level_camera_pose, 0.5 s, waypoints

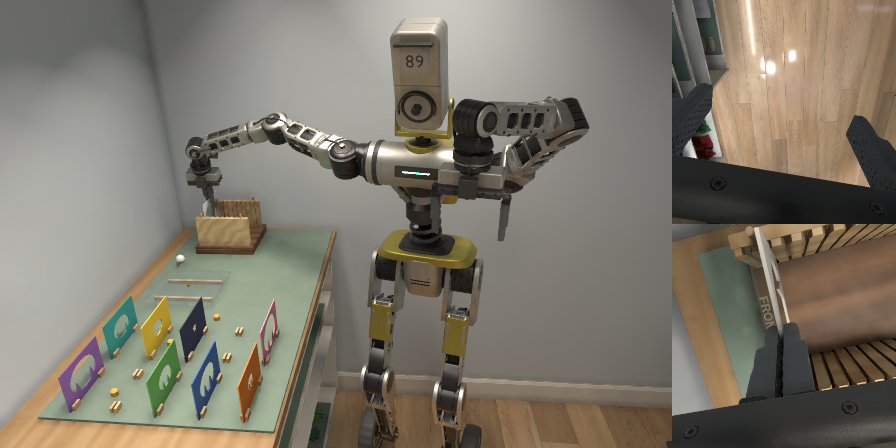R -478 680 1765, 3 97 26, 99 0 -12, 2. L 228 429 902, 0 100 0, 93 0 -38, 110. Base. Camera 860, -2 41 91, 100 4 0
R381670691503597526599500488002 L557607475500600500593500462110 B500500500

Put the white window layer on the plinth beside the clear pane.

R381682692503597525599500488000 L557607476500600500593500463110
